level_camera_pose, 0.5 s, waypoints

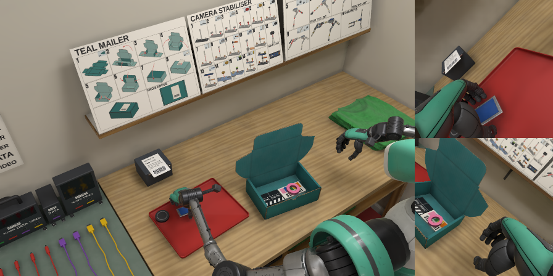R 503 1002 1035, -12 99 1, -63 -9 77, 33, tips 15 23 125, 21 71 126, 4 71 125, -13 72 122, -27 74 109. L -102 1160 907, -1 100 0, 40 1 -92, 57, tips 15 -11 124, 21 -83 126, 4 -83 125, -12 -84 122, -27 -86 109. Base. Camera 2019, -1 66 75, 100 2 0
R626750509488599501437491577033t500500500i500500500m500500500r500500500l500500500 L475790477499600500540501408057t500500500i500500500m500500500r500500500l500500500 B500500500

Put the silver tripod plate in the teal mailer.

R626751509488599501437491577034i500501500 L475791477499600500540501408039t500495500i500504500m500505500r500505500l500505500
